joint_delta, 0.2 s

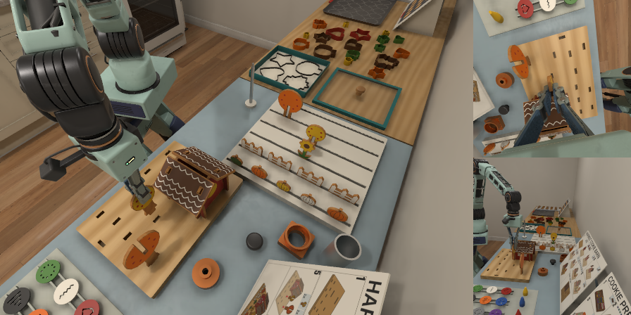R joints 70 22 10 98 -4 61 53, 260 -427 158, 0 0 -100, -93 37 0, 7. Torso joints 334. Base. Camera 512 -628 609, -12 60 -79, 98 21 0

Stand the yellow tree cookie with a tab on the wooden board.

R496511494517496470505501 B500500500
